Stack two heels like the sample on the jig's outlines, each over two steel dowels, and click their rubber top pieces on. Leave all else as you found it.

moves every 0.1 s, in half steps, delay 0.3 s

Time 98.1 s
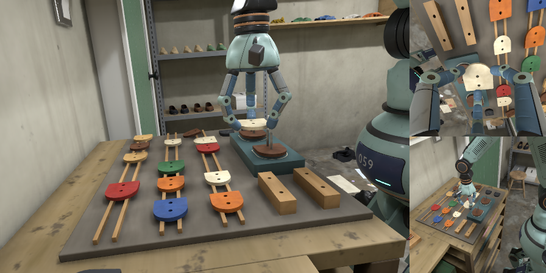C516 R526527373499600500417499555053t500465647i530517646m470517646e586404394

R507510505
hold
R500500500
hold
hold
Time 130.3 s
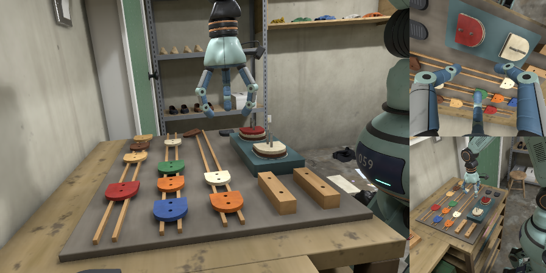C516 R508526391501600500494500400069t500458647i537521647m463521647e576409398

R420500436499492503500
R419502435499492503500
R420500436501490502500
R421500438501490502500
R420502436499490503500
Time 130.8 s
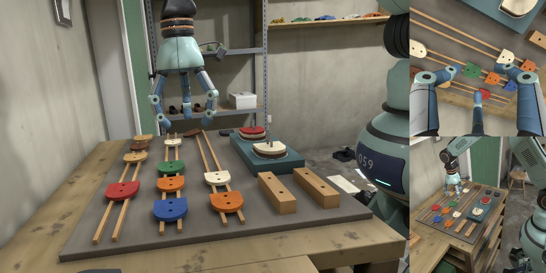C516 R488526375501600500502500400069t500458647i537521647m463521647e563418392

R424506439498492501500
R434516445498494501500
R447526459499496503500
R471528476
R489522490
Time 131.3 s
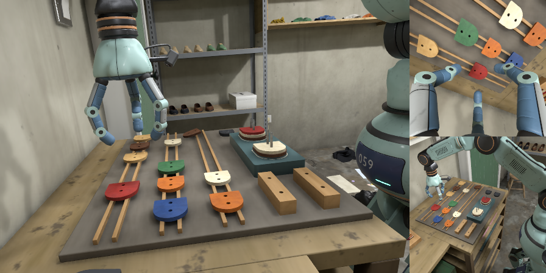C516 R466527357501600500511500401069t500458647i537521647m463521647e545440382

R497510499
hold
hold
hold
R500510500t500503500i497498500m503498500
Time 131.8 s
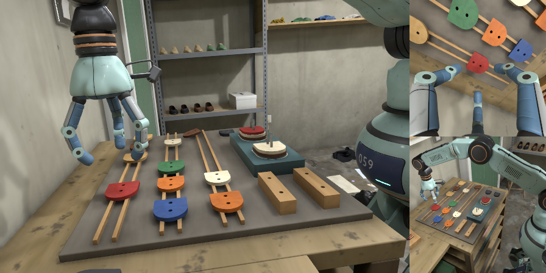C516 R462532353500600500512500401069t500458647i537521647m463521647e542446379

R499520498t500510498i487493497m512493497
R501530497t500505499i493496499m507496499
R501538497t500499500i501501500m499500500
R501544497
R501544497500498500500m495503501
